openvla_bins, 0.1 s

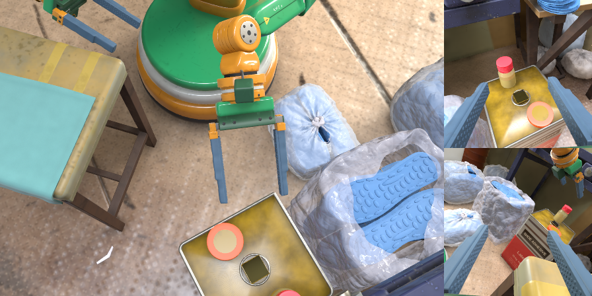R -185 -213 754, 85 53 8, -35 67 -66, 80. L 47 64 614, 12 98 14, -99 12 -6, 80. Camera 1137, 0 -32 -95

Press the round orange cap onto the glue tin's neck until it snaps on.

128 128 128 128 128 128 255 118 138 127 133 127 126 255
